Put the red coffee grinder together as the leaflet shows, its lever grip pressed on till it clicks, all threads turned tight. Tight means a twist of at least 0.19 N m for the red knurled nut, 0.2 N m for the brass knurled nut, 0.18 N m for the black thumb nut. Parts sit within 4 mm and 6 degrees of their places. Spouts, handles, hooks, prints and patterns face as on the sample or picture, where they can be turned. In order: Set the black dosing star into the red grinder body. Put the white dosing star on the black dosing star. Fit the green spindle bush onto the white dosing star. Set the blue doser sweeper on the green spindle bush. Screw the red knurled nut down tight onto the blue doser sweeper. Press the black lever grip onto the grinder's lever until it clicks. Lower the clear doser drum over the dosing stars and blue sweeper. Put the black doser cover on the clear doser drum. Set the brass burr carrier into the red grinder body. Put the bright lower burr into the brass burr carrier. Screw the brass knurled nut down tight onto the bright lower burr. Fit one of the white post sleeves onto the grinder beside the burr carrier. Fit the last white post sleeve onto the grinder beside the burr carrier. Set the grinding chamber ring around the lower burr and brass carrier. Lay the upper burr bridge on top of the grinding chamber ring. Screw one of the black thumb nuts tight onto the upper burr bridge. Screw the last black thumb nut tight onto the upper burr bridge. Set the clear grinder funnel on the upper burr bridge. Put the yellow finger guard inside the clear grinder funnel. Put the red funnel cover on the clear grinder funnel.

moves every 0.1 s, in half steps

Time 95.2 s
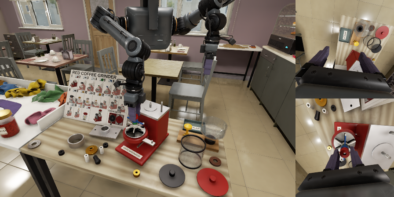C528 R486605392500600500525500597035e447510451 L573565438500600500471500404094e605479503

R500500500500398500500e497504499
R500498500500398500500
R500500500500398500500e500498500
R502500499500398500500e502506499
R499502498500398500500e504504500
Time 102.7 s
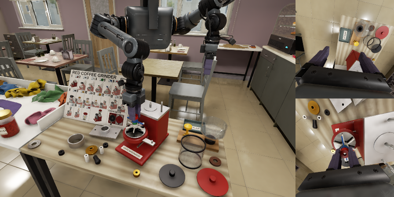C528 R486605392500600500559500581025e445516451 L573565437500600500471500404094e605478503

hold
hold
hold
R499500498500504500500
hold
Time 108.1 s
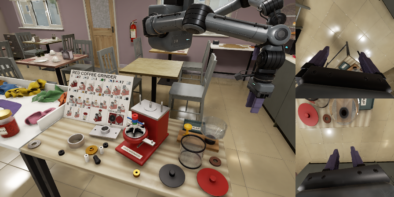C528 R614593395500600500513500599038e548507425 L667562477500600500523500403094e661477550

R500456500e501456502 L500456500e500456500
R498454501e500456500 L498454501e498456501
R500452500e500456500 L500452500e498458501
R500462500e500462500 L500462500e500462500
R500478500e502472499 L500478500e503470498
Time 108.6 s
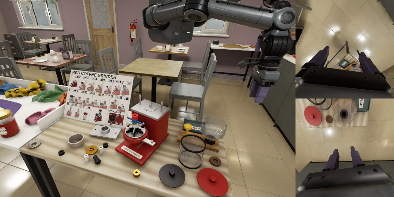C528 R614581395500600500513500599038e548495425 L666550477500600500523500403094e661465550

hold
hold
hold
hold
hold
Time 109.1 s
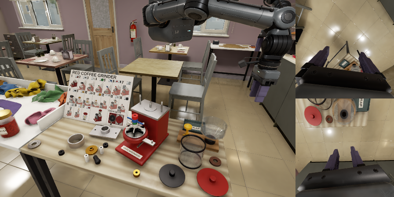C528 R614581395500600500513500599038e549494425 L666550477500600500523500403094e662463550

R487502499500502500500e490490495 L500498500
R469504496501504502500e473484487
R444506490501506502500e448488474
R423510490499508503500e429490467
R405514489500510504500
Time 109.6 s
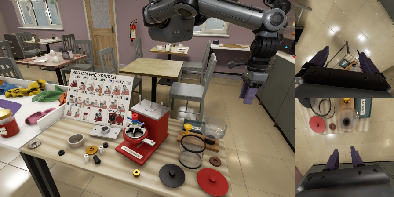C528 R599583393498600500519500598038e538491420 L666550477500600500523500403094e662463550

R397516487502512503500
R394516486502512503500
R394514486500512504500
R396514485500512504500
R396514485502512503500
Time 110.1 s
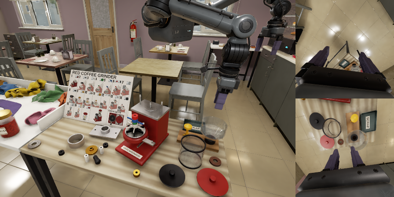C528 R570587389495600501530500595038e512492413 L666550477500600500523500403094e662463550

R393516485503512505500e418500497
R393516487502512506500
R395514488500512504500
R396516485502512503500
R393516485502512503500
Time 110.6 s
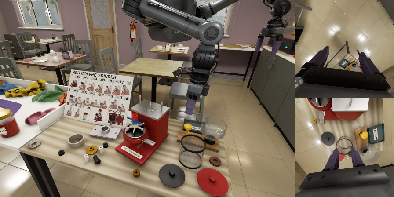C528 R540592385492600504541500591038e489494414 L666550477500600500523500403094e662463550

R394514486500512504500
R394514486503514505500
R396516485503512505500
R396516485502512503500
R394516486502512503500
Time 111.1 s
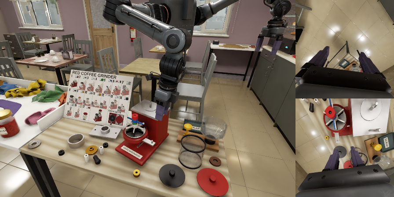C528 R511596382489599508552499585038e470499420 L666550477500600500523500403094e662463550

R393516487500512504500
R395514488500512504500
R397514487502512503500
R396516485503512505500
R394516486503512505500
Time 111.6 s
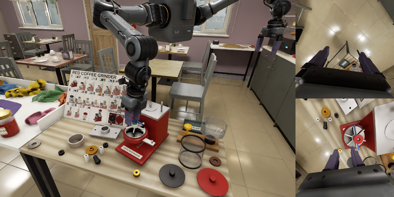C528 R481600378486598511562500579038e457504427 L666550477500600500523500403094e662463550

R394514486502512503500
R397516487502512503500
R399520486502512503500
R402534486502512503500
R410548488500512504500
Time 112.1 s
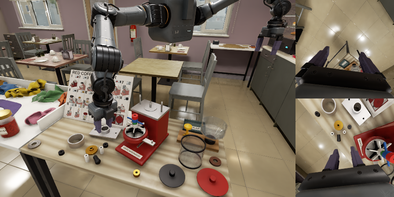C528 R453607375485598516571499571038e454507429 L666550477500600500523500403094e662463550

R430566490500512504500
R449584494502512503500
R469594496502512503500
R487598499502512503500
R497590499501510502500e559588489
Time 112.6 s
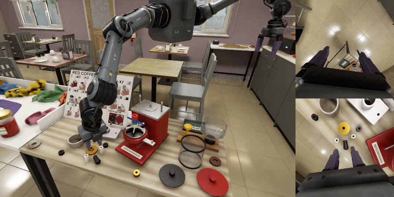C528 R442631374484597520578500562038e469519422 L666550477500600500523500403094e662463550

R501578502501508502500
R499556503
R500532500
R498514497
R499504498
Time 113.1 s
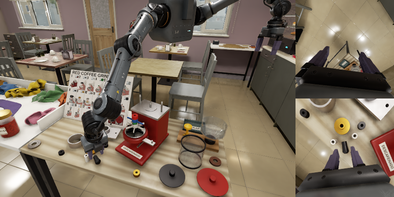C528 R442642374484597521580500560038e478535423 L666550477500600500523500403094e662463550

hold
hold
hold
R500512500
R500526500
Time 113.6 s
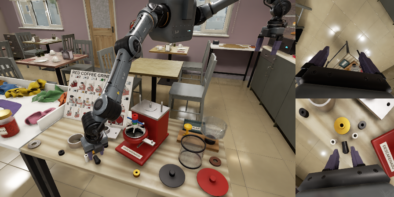C528 R442644374484597521580500560038e479536423 L666550477500600500523500403094e662463550

R500540500500502500500
R499548498
R500542500
R501528502
R501512497
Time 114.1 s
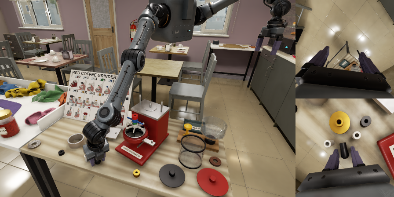C528 R443654374484596521581500559038e482550429 L666550477500600500523500403094e662463550

hold
hold
R498500501500498500474
hold
hold
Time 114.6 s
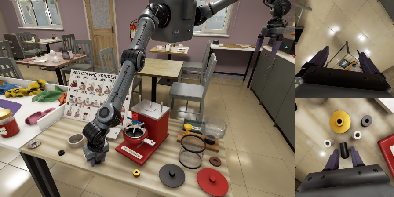C528 R443654374484597521580500560038e482551429 L666550477500600500523500403094e662463550

hold
hold
hold
hold
hold
R499488498e500482488
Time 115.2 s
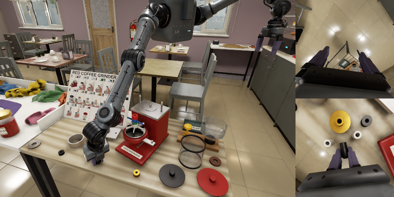C528 R442654374484597521580500560024e482551429 L666550478500600500523500403094e662463550

R496476498499500498500e491454475
R496466498493494493500e460414466
R502460499488486489500e428392477
R508454497485482488500e412400499
R514446496481476481500e394408527
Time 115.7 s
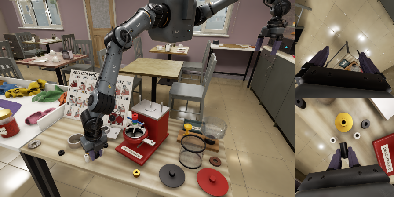C528 R443643373491599509573500568024e468529424 L666550477500600500523500403094e662463550

R525432494475468471500
R533420493472462463500
R553418495471458457500
R577426499473456453500
R592442503478456450500
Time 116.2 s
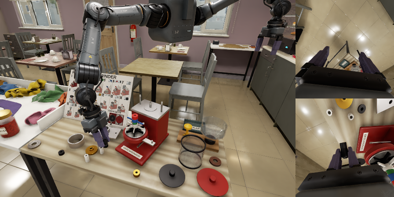C528 R455623371524596487545501589024e442507440 L666550477500600500523500403094e662463550

R603454506483456447500
R609464507486456445500
R605472509490458447500
R590478512495462454500
R576480511499468461500
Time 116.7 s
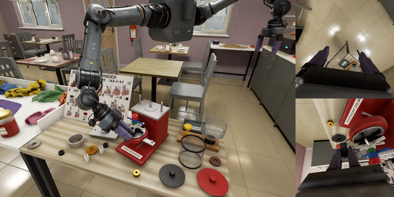C528 R485613373572569497504500600024e444509438 L666550477500600500523500403094e662463550

R565482509500472467500
R556484510501476471500
R549486510503480475500
R545488512504480476500
R544488513505480478500
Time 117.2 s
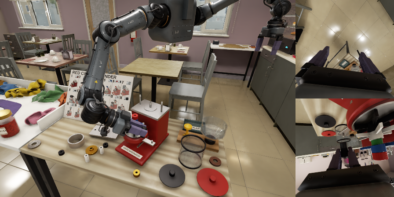C528 R499609375586549516482500598024e454523432 L666550477500600500523500403094e662463550

R541498509505482478500
R538516504506480475500
R530528507507482477500
R519528507
R507518500501498497500
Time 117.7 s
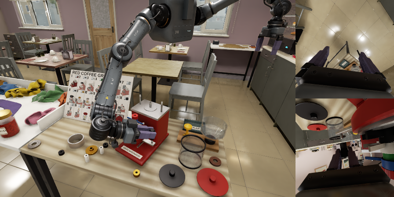C528 R507613377590533529469500595024e467546433 L667550478500600500523500403094e662463550

R498508497
hold
hold
R502500499
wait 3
R500502500
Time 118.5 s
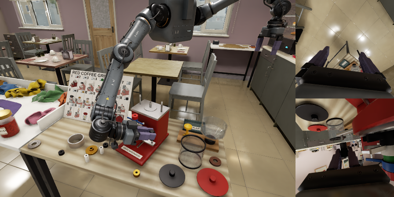C528 R506614376590533529469500595024e469547433 L666550477500600500523500403094e662463550

R497506499501498502500
R497508499
R499508498
R500510500
R500510500
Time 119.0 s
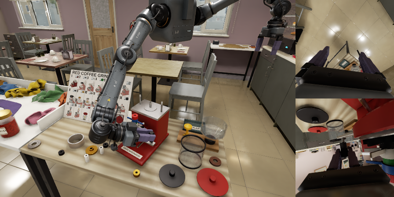C528 R506616376589533530468499595024e473549432 L666550477500600500523500403094e662463550

R500512500
R501500502
hold
hold
hold
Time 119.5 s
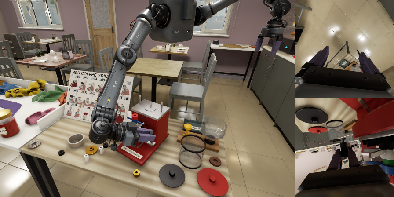C528 R506616376589534530468499595024e472549433 L666550478500600500523500403094e662463550

hold
hold
R500500500
R500504500
R500508500
R500510500
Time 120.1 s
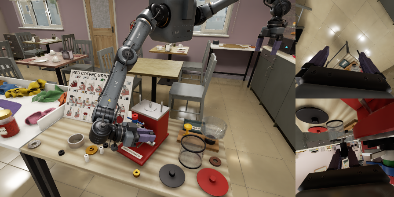C528 R506616376589533530468499595024e474550433 L666550477500600500523500403094e662463550

R500510500e503500498
Re497496499
hold
hold
R500502500
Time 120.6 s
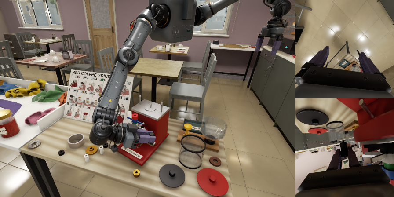C528 R506618376589534530468499595024e474550432 L666550477500600500523500403094e662463550

R499506498
R499508498
R500506500498500501500
hold
hold
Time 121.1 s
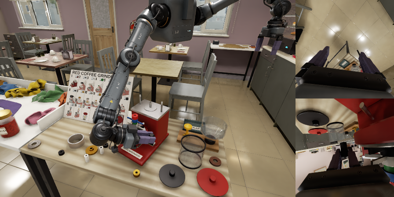C528 R506619376589534530468500595024e476552432 L666550477500600500523500403094e662463550

hold
R499504498e497496499
R499506498e499496498
R499508498e503500498
R500510500e506502498
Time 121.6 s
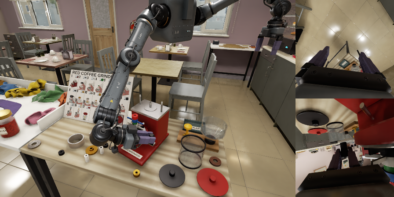C528 R506619376589533531468500595024e476551432 L666550477500600500523500403094e662463550

Re504502500
hold
hold
hold
R500512500
R500514500e511506498
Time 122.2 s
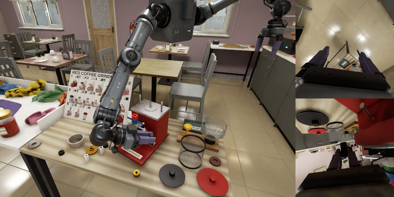C528 R506619376589533531468500595024e477551432 L666550477500600500523500403094e662463550

R500518500e516508499
R500518500e521510499
hold
R499518503
hold
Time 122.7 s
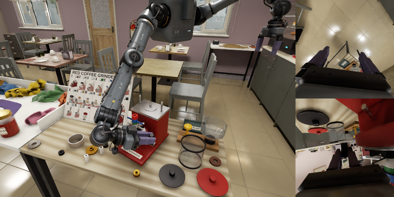C528 R506620376590532531467501595024e480552431 L666550477500600500523500403094e662463550

hold
R499518503
R499520503
Re500494496
hold
hold
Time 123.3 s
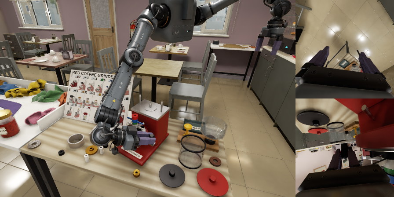C528 R506620376590532531468501595024e480551430 L666550477500600500523500403094e662463550

hold
hold
R499518503 L499504503
Re477492498 L499508503e500506500
Re457482496 L501510502e500512500
Re460484497 L498514501e500514500
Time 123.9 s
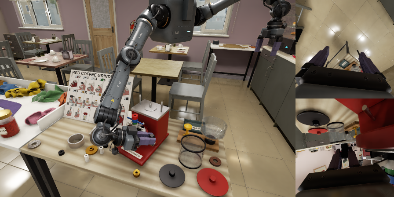C528 R506620376590532531467501595024e475549430 L666551477500600500523500403094e662465550

Re466488498 L501516502e500516500
Re470492498 L501518502e500518500
Re473494498 L499520503e500520500
Re474496500 L499522503e500522500
Re477498501 L501522502e500522500
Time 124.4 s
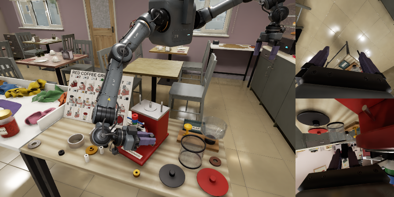C528 R506620376590532531468501595024e467546430 L666557477500600500523500403094e662470550

Re480498498 L501522502e500522500
Re483500499 L501522502e500522500
Re484500501 L501520502e500520500
Re488502500 L499518503e500518500
Re490502499 L499516503e500516500
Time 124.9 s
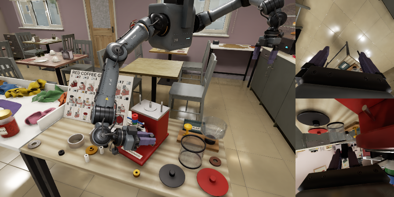C528 R506620376590532531468501595024e462546430 L666562477500600500523500403094e662476550

L501512502e500514500
R497518502 L501510502e500510500
hold
hold
hold
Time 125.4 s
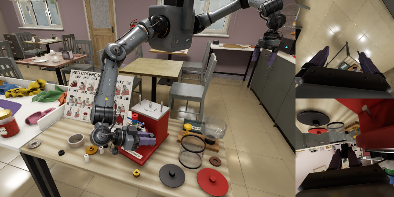C528 R506620376590532531467501595024e460546430 L666564477500600500523500403094e662478550

R497514502
R498510501
R498506501
R500502500500502504510
hold
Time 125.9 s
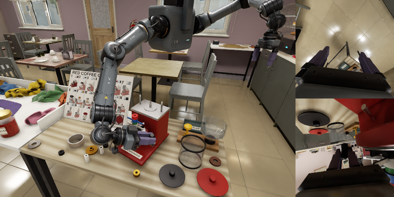C528 R506620376589533530468500595024e459545430 L666564477500600500523500403094e662478550

L500502500
hold
hold
hold
hold
hold
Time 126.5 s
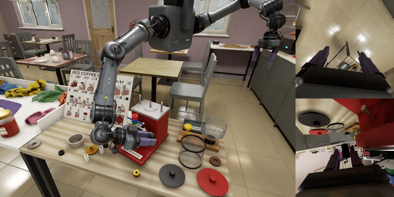C528 R506620376589534530468500595034e459544430 L666565477500600500523500403094e662478550

R500490500
R500476500
R497462499
R498454501
R501460502
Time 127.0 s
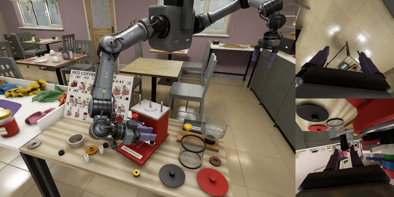C528 R506613376589534530469500595034e455538431 L666565477500600500523500403094e662478550

R502474503
hold
R501498502
hold
R500500500500500500466
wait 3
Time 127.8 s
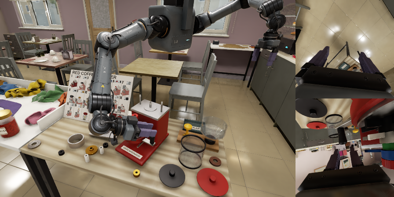C528 R507609377589534530468500595034e453535432 L666565477500600500523500403094e662478550

hold
hold
hold
hold
hold
